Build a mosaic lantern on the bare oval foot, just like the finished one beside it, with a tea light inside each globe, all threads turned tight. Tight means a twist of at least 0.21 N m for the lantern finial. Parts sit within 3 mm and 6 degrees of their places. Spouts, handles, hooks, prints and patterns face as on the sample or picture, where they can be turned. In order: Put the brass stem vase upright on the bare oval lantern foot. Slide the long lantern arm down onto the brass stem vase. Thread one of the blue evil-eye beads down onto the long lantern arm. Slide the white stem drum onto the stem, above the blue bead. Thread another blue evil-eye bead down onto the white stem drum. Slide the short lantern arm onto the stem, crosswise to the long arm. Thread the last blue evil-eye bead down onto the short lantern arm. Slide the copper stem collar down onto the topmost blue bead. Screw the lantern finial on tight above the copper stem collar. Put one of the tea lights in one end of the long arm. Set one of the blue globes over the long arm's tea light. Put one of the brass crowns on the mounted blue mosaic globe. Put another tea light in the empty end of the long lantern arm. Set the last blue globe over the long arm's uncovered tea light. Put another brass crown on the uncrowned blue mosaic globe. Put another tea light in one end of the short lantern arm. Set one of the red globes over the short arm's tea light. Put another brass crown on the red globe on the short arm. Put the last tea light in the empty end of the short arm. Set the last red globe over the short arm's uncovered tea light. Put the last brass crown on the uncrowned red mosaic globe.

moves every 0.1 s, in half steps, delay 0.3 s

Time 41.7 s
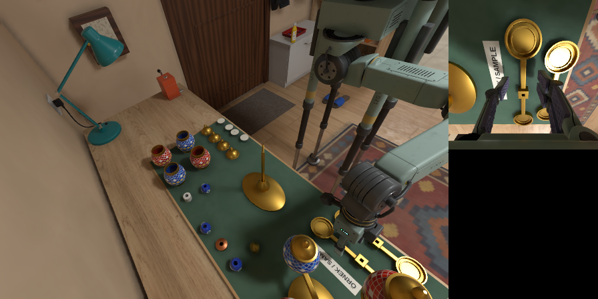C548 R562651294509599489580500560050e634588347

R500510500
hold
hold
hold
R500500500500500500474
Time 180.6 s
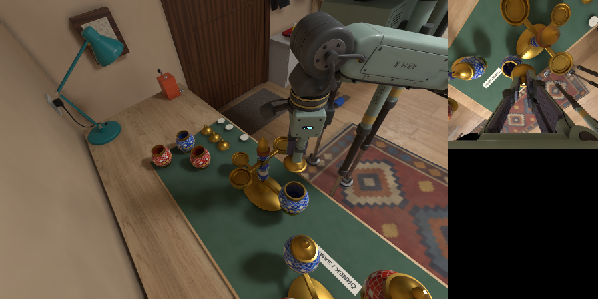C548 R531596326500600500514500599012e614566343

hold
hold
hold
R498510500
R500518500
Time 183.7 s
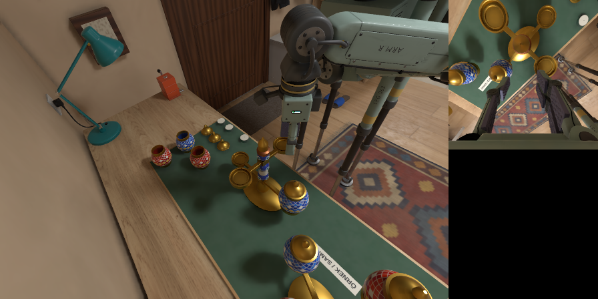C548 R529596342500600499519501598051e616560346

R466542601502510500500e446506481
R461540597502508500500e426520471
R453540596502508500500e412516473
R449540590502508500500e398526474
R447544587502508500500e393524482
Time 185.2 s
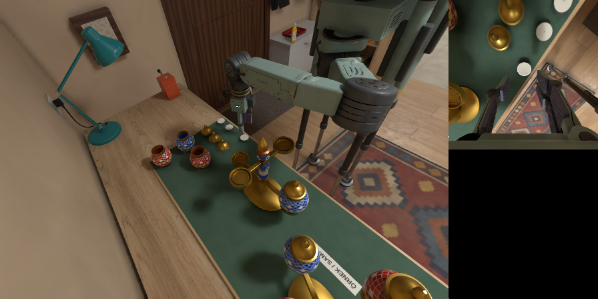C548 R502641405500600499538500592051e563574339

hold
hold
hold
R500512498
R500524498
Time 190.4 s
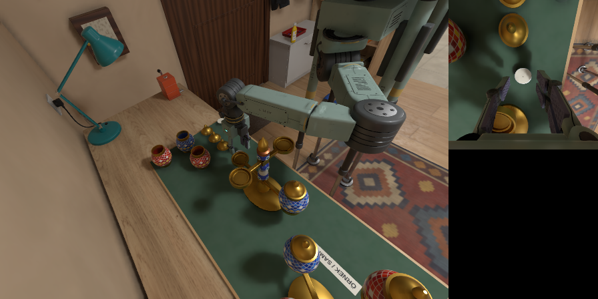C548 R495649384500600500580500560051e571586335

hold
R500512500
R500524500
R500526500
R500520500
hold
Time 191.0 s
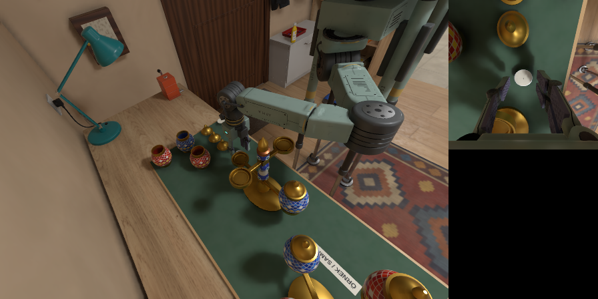C548 R495651384500600500580500560051e571587335

hold
R500500500
hold
R500500500502500500483
hold
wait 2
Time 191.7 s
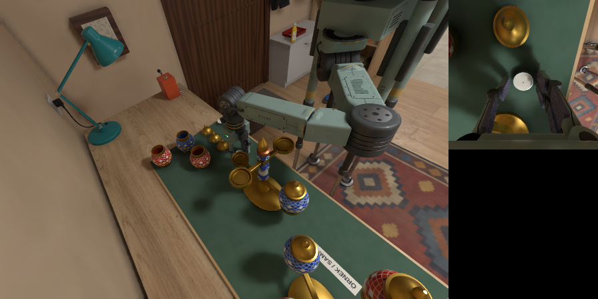C548 R495655384500600500580500560051e570589335

hold
hold
R500498500
R500482500
R500464500
R500450500
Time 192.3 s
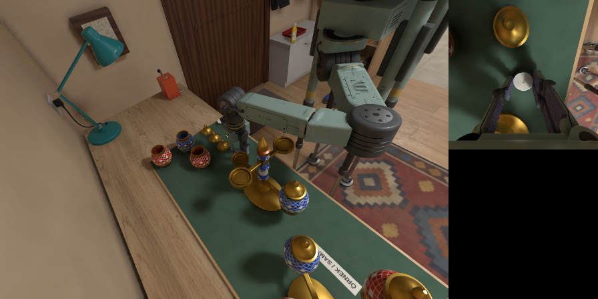C548 R495655384500600501580500560037e571589335

R500446498
R500442498
R500442500
R500442500
R500446498
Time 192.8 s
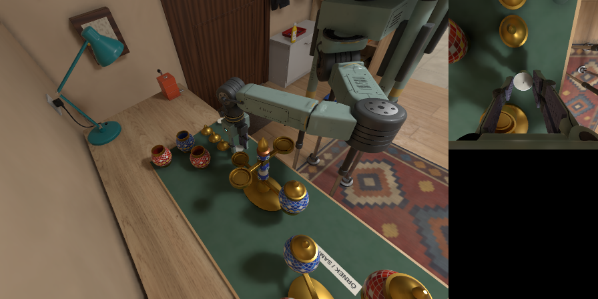C548 R495646384500600500580500560036e571585335

R502452484e506486503
R501462466
R502484436
R502506416
R503516422498498500500
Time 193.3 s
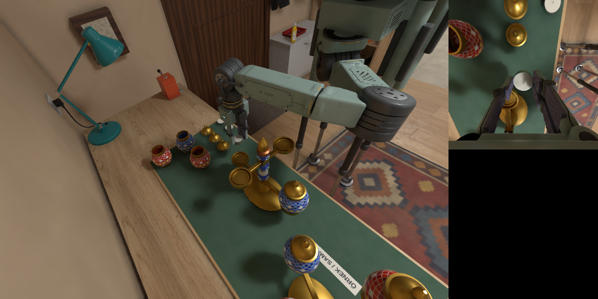C548 R495631383500600500580500560036e572578336

R503516446
R500508474
hold
hold
hold
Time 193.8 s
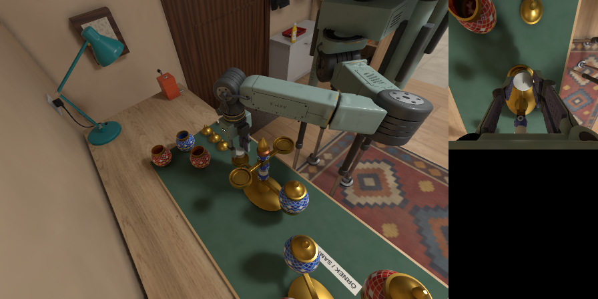C548 R496631366500600500580500561036e580581335

R500506502
R500514502
R500518500
R500516500
R500514500
R500512500
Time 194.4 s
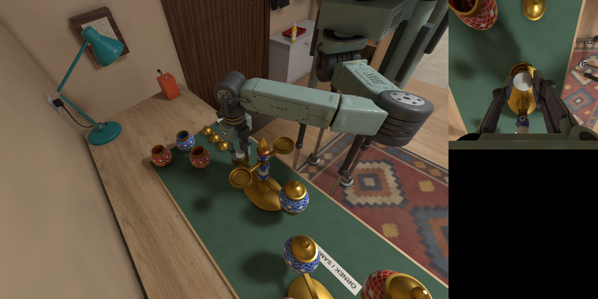C548 R496633365500600500580500561036e580581334

R500508500
hold
hold
R500502500500500500530
hold
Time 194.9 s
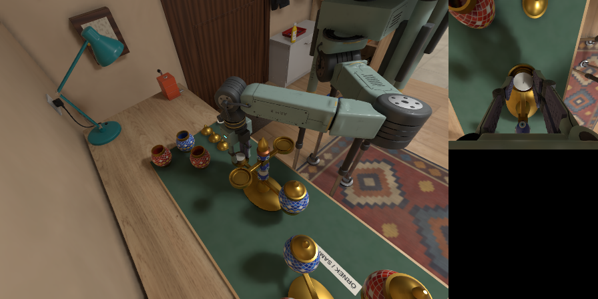C548 R496636365500600500580500561037e580583334

hold
hold
hold
hold
hold
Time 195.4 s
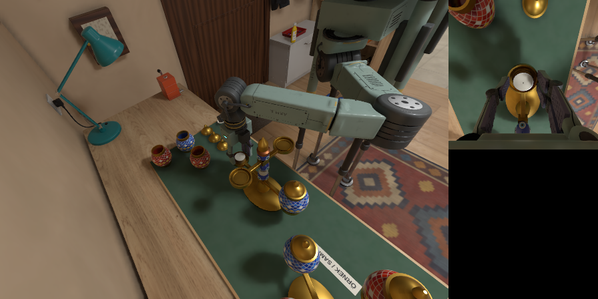C548 R496636365500600500580500561057e580583334

hold
R496492504500498500500
R489478507500494500500
R472470517500486500500
R451472533500474500500
R434482544500466500500
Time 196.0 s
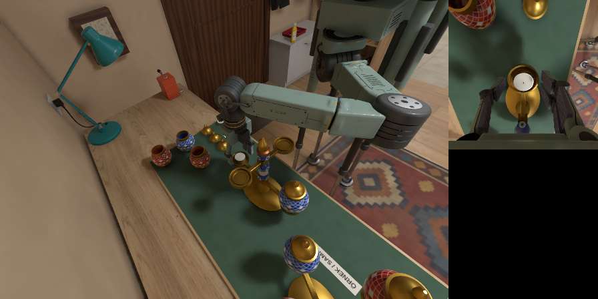C548 R495635365500600500579500561067e580583334

R427488547500464500500
R425490549500462502500
R423492549500462502500
R425494549500462500500
R425494547500462500500
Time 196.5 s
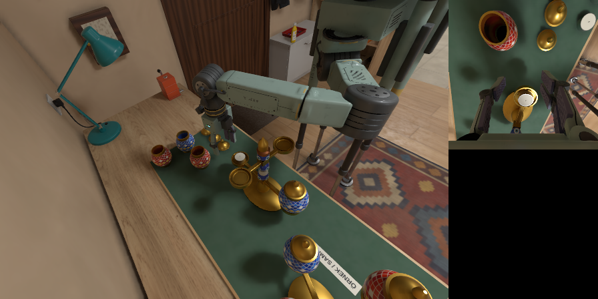C548 R480630375501600500560500580067e565577338

R423494549500460502500
R425496549500462502500
R425498549500462502500
R425500549500462502500
R429506545500462502500
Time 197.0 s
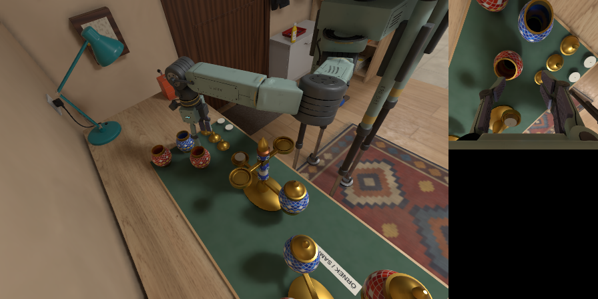C548 R462628386501600500532500595067e544573347

R434510544500464502500
R446518535500470502500
R466524521500478502500
R481522510500488502500
hold
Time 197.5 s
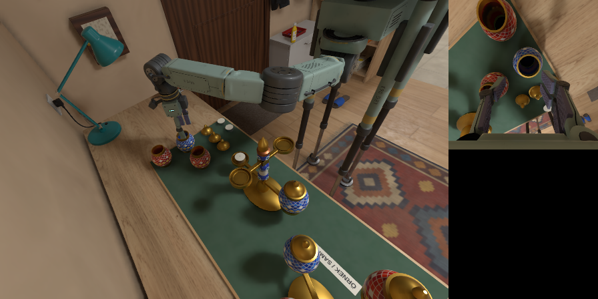C548 R442629399501600500496500600067e525573361

hold
R500500498500500500500
hold
hold
R500516500
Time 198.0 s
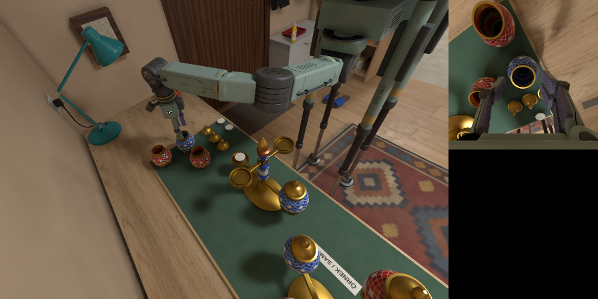C548 R438633402500600500488500599067e521575365

R500528500
R498532500
R500524500
hold
R500504500
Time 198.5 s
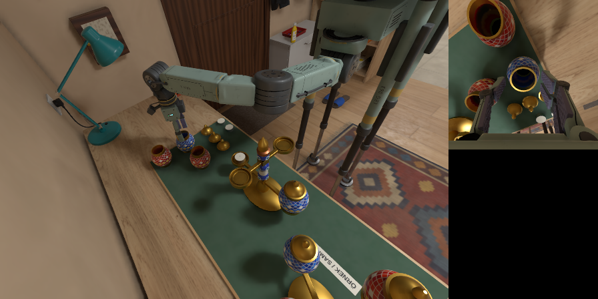C548 R438636401500600500488500599067e521576364

hold
hold
R500500500500500500481
hold
hold
hold
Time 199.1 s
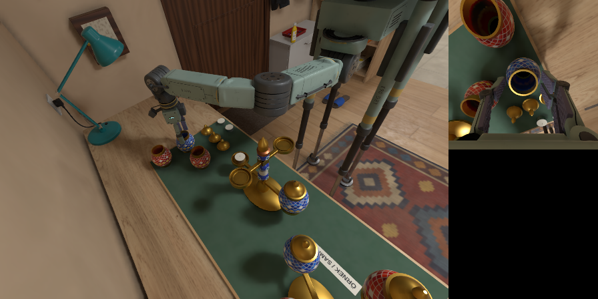C548 R438639401500600500488500599067e521578364

hold
hold
R500496500
R500480500500500500495
R502458498
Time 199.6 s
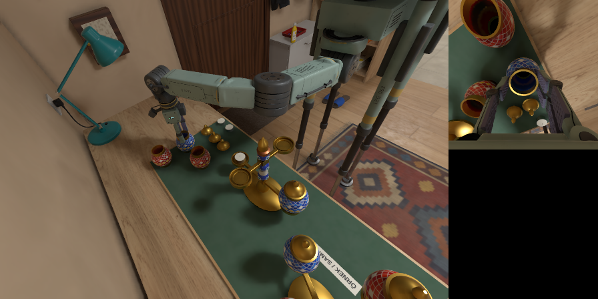C548 R438639401500600500488500599052e521578364

R511430495
R519408488
R536404477
R551412467
R566424456
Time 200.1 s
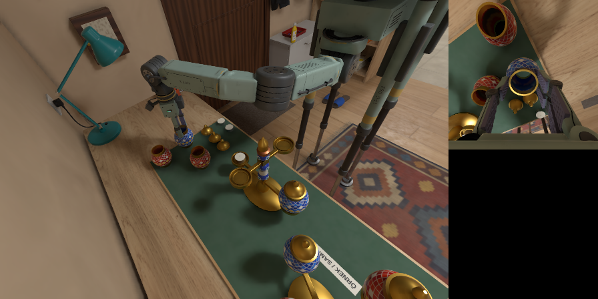C548 R440628401500600500488500599052e522574364

R577438451e569474454
R584456446
R590472442
R594488439
R594500439
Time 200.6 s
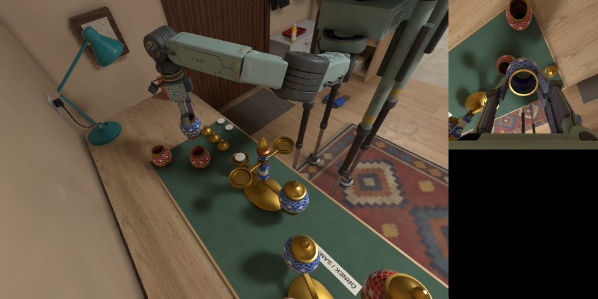C548 R455608391499600500488500599052e535563357

R592514441
R592522441
R588528444
R579528449
R562526460
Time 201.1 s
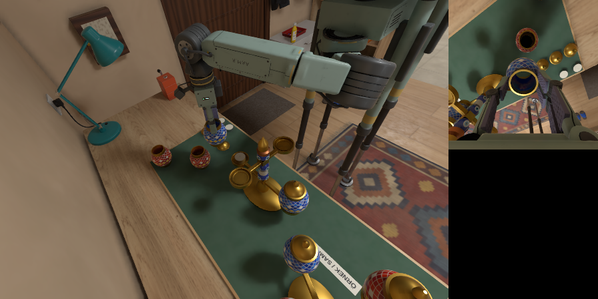C548 R479608375499600500488500599052e560562344

R541518474
R521510486
hold
hold
hold
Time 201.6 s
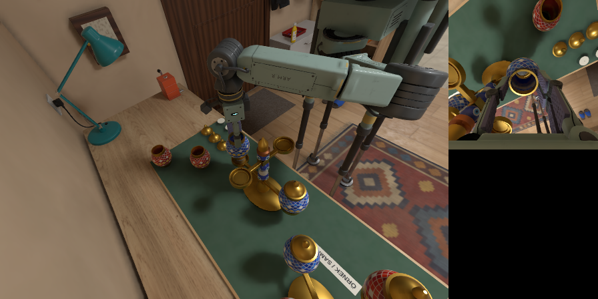C548 R496613365500600500488500599052e580567338

R498506500
R498512500500498500500
R500516500
R500516500
R500514500
R500514500
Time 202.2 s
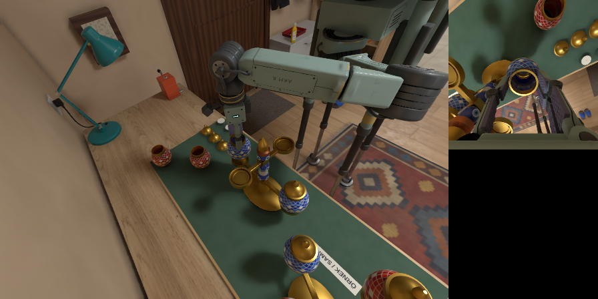C548 R496615365500600500487500599052e581568338

R500514500
R500514500
hold
hold
hold
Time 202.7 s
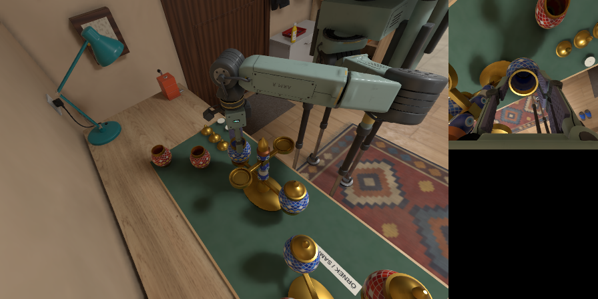C548 R496619365500600500487500599052e581569337

R500500500500500500513
hold
hold
hold
hold
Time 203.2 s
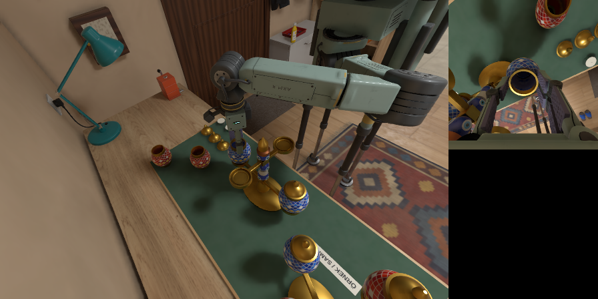C548 R496620365500600500487500599053e581570337

hold
R500498500
R500482502
R497462508
R483448533
R468450559
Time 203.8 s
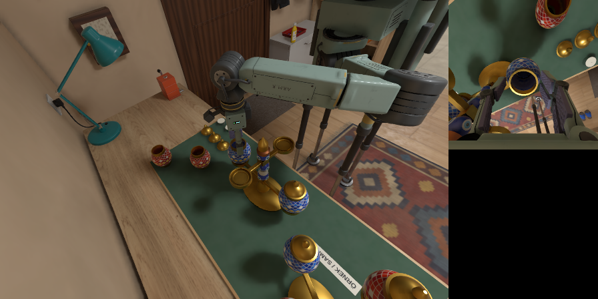C548 R496620365500600500487500599065e581570337

R458468582500502500500
R453494592
R453530588
R458558580e428518513
R465582569
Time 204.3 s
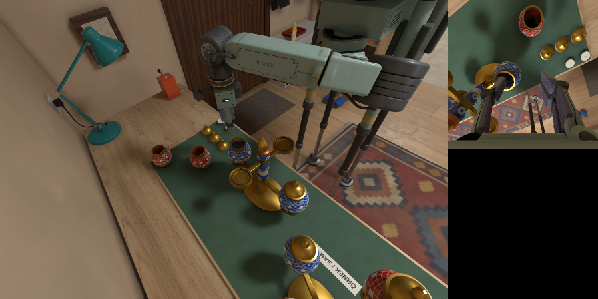C548 R489609378500600500488500599065e572563341

R471592555
R478598540
R487596527
R495578514502502500500
R498554504
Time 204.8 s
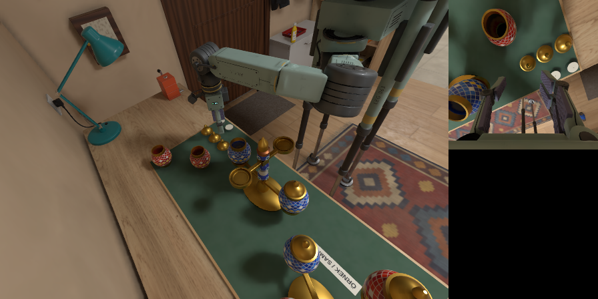C548 R480625395500600500488501599065e554567344

R500526500
R500508500500500502500
hold
hold
R500512500500500500462
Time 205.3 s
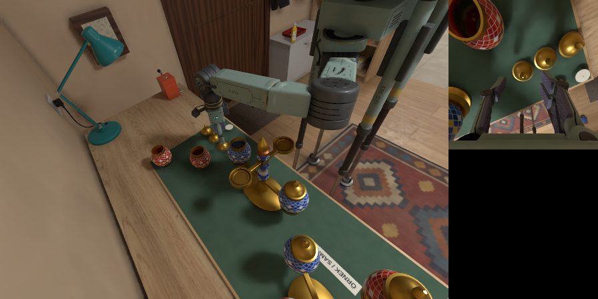C548 R478642399501600500488500599065e549574344

R500522500
R500530500
R500528498
R500524500
R500516500
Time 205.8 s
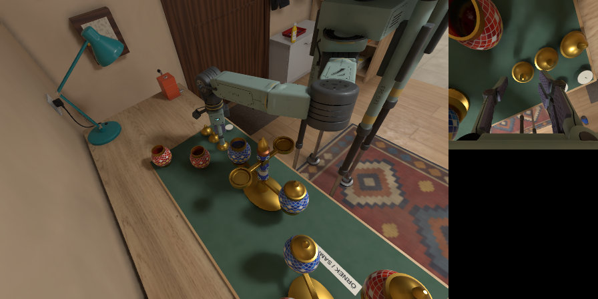C548 R478645399500600500488500599055e549575344

R500508500
hold
hold
R500500500500500500481
hold
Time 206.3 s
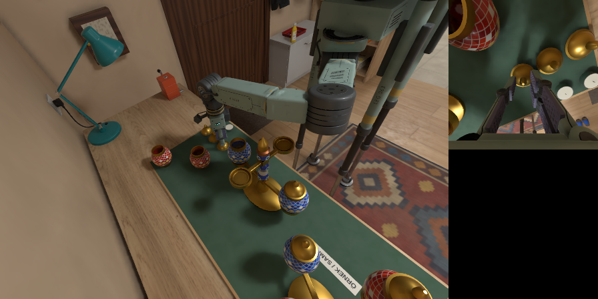C548 R478649399500600500488500599027e549577343

hold
hold
hold
hold
R500498500500500500496
R500482500
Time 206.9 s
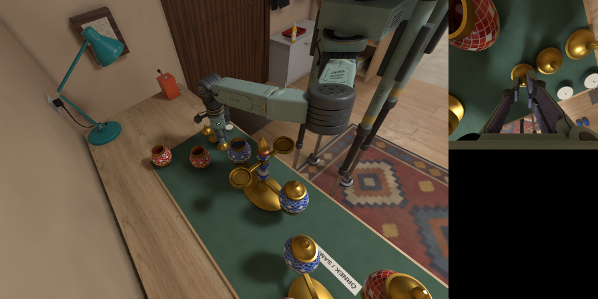C548 R478649399500600500488500599012e549577343

R500460500
R500432496
R503412494
R505398490
R509396485
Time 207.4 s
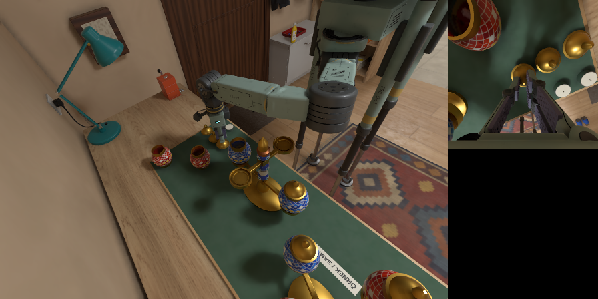C548 R478646399500600500488500599012e549576344

R513396473
R520404462
R527414446e547478492
R537430433
R542448418500498500500
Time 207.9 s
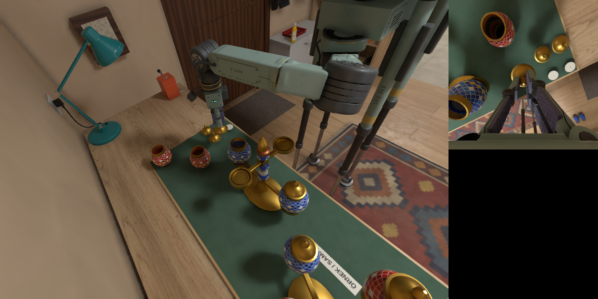C548 R480621395500600500488500599012e555564345

R547464410
R546484414
R542498422
R527516446
R515524471
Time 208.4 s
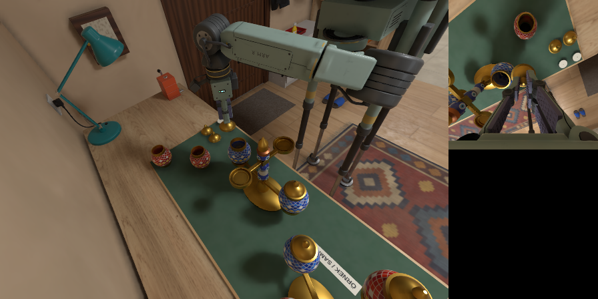C548 R488604379499600501488499599012e571561342

R505520490498500498500
hold
hold
hold
R498506500
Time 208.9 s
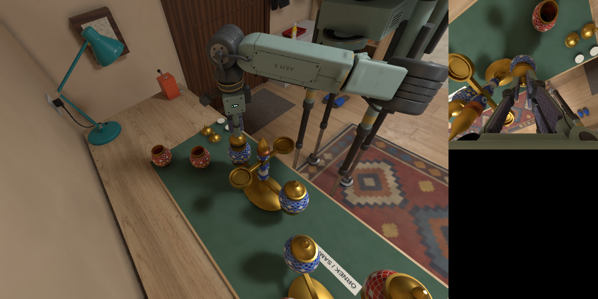C548 R496606365500600500487500599012e581565339

R498512500
R500516500
R500514500
R500512500
R500510500
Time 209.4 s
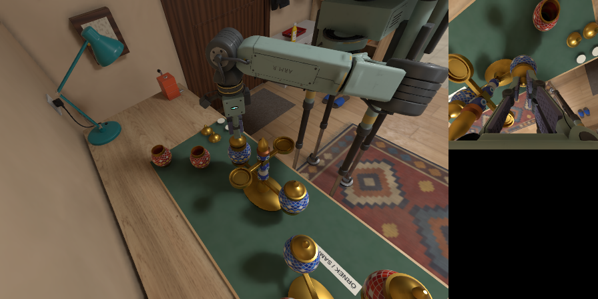C548 R496608365500600500487500599012e580565339

R500506498
hold
R500500500
hold
R500500500500500500539
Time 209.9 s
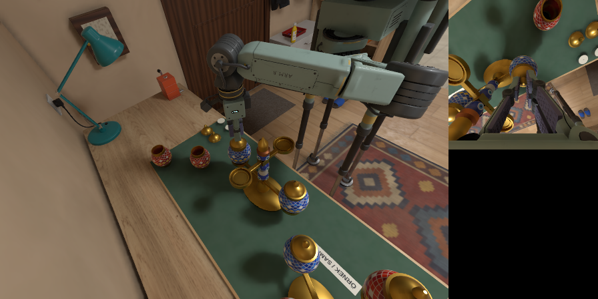C548 R496611365500600500487500599012e581566338

R500500500
hold
hold
hold
hold
hold
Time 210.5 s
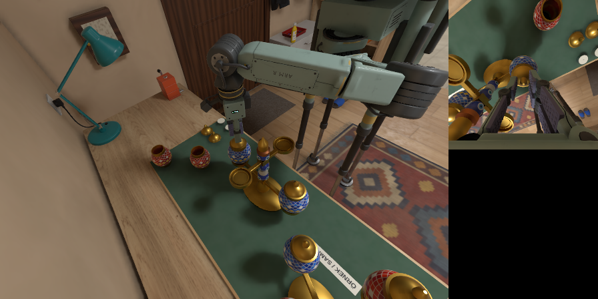C548 R496611365500600500487500599022e581566338

hold
R500498500
R500484500
R500466502500498500500
R494452518500492500500
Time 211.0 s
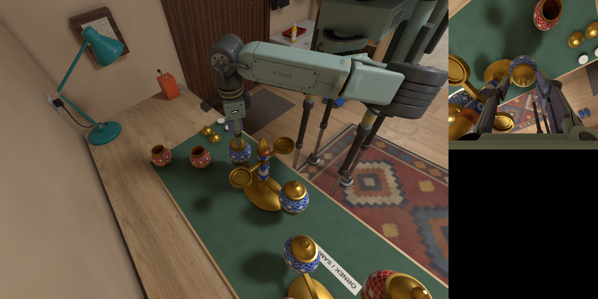C548 R496611365500600500487500599051e581566338

R490450537500486500500
R484468561500476500500
R479492576500468500500
R476514584500462500500e449492511
R476526584500462500500e443512505
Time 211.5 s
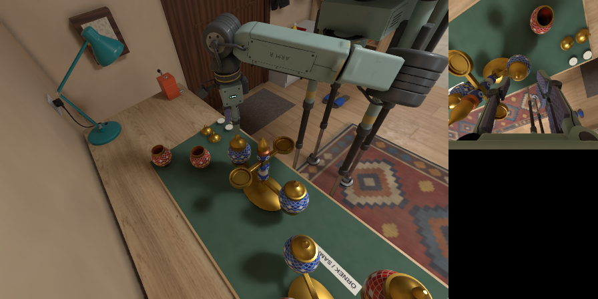C548 R494601370500600500480500598051e579561341

R478536580502464500500e445512507
R478542578502464500500e441522506
R481548575500462500500e441522508
R481554573500462500500e445518511
R481554569500464502500e443528511
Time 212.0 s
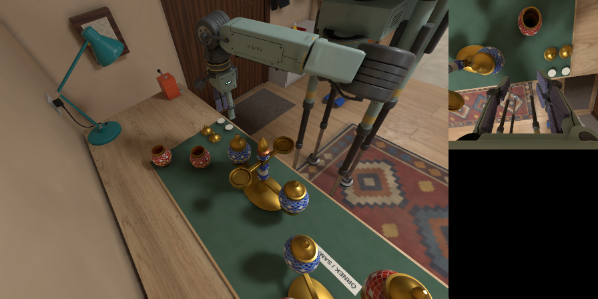C548 R488606391500600500450500586051e566559344

R481556569502464502500e441532512
R482560567502462500500
R482562565502462500500
R484562563500464500500
R482562563500464500500
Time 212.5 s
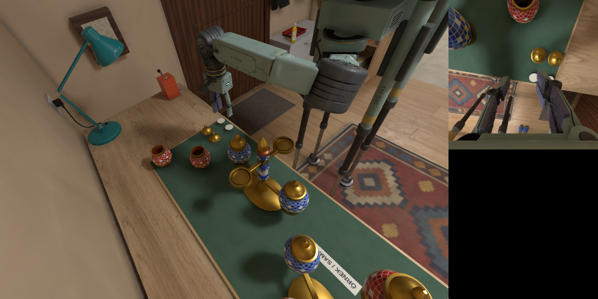C548 R483621409500600500424500565051e550565347

R482566563500464502500
R482566561502464502500
R487562557502466500500
R487558551502468500500
R488546541500474502500
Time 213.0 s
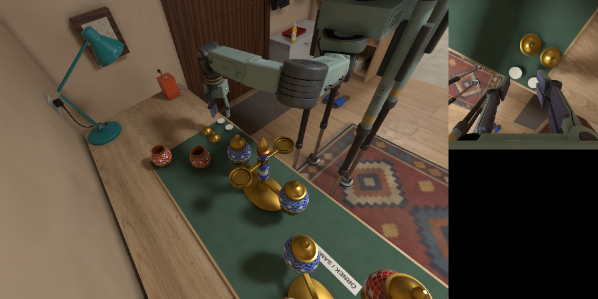C548 R479638426500600499407500537051e536567355

R491530527500484502500
R497514514500492502500e489512505
hold
hold
hold
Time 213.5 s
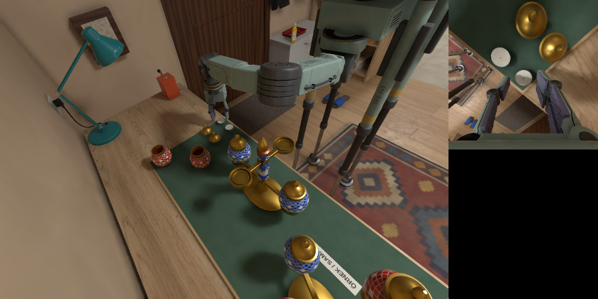C548 R476650437500600500401500515051e525570363

hold
R498512500
R498524500
R498526500
R500520500
hold
